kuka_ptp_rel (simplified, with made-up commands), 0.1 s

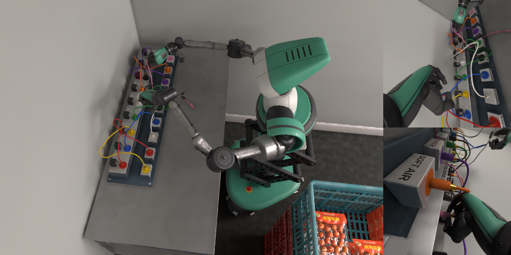R joints 64 47 -42 58 125 -38 -134, 756 -350 78, 90 -3 -43, 13 97 20, 0, tips 13 37 105, 18 60 108, 7 45 63, -10 43 56, -22 42 51. L joints 110 32 -74 79 81 -69 -21, 656 86 253, 38 20 -90, -48 87 -1, 11, tips 17 -29 106, 18 -65 108, 6 -44 74, -10 -40 66, -21 -39 59. Torso joints 192. Base. Camera 367 874 1412, 6 -51 -86, -100 -8 -2

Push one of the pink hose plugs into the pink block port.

R: PTP_REL {A1 0.33, A2 -0.39, A3 0.03, A4 -1.10, A5 0.87, A6 -0.86, A7 -0.69}
R: GRIP(0.0)
L: GRIP(11.2)
